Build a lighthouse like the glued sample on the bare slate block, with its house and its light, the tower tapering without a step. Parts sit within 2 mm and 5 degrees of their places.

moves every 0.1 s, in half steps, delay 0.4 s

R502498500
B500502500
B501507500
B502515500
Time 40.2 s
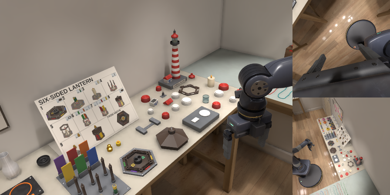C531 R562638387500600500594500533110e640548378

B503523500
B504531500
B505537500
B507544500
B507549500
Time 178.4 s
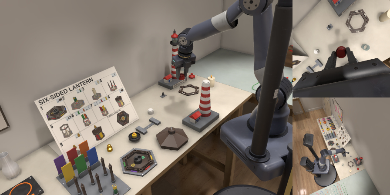C531 R536651541490597523591500541034e598550481

R552454422498480498500
R550458426498482498500
R541474441498486500500
R527494460498490500500
R514506481
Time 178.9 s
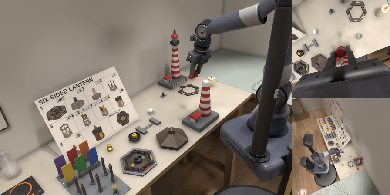C531 R550638520484597520580500560034e621546462

hold
hold
hold
hold
hold
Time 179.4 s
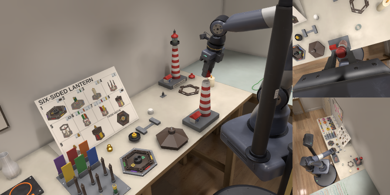C531 R559633506483597517573500569034e636549453

hold
R500500502
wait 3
R500512502
R500524502
R500526502
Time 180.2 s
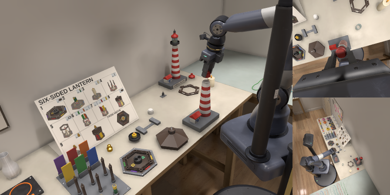C531 R559633506483597517573500569034e636549453

R502522500
R502518500
R502514500
R500510500
R500508500
hold
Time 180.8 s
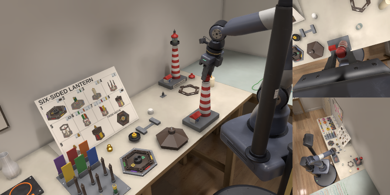C531 R558638507483597517573500569034e634548455

hold
R502500500500500500518
hold
hold
hold
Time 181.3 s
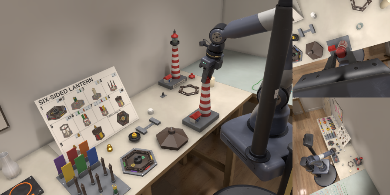C531 R558641507483597517573500569034e633548455

hold
hold
R500484502
R498466502
R481460507500498500500
R459464513498496498500
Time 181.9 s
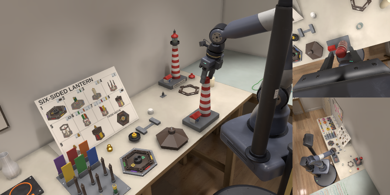C531 R558641507483597517573500569052e633548455

R436490521496496496500
R418514528494496496500
R412532527494494496500
R412540527494492496500
R418542526494494496500
